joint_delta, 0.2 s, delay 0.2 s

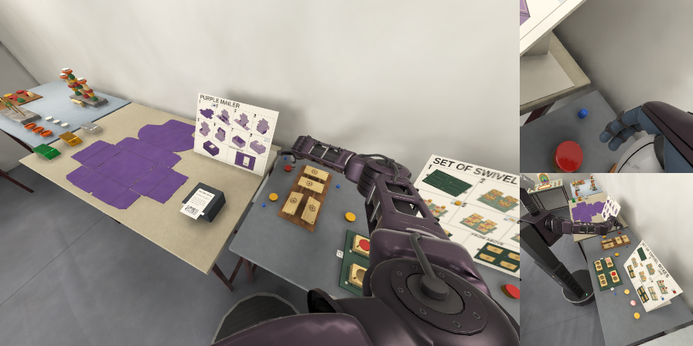R joints 60 49 -76 69 40 -54 65, 601 -359 74, -1 0 -100, 87 -49 0, 50, tips 12 8 105, 20 71 105, 5 71 105, -8 34 56, -18 33 50. Torso joints 707. Base. Camera 125 -28 645, 62 -22 -76, -33 -94 0

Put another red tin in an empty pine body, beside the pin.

R493492500489492509504501t500500500i500500500m500500500r500500500l500500500 B500500500
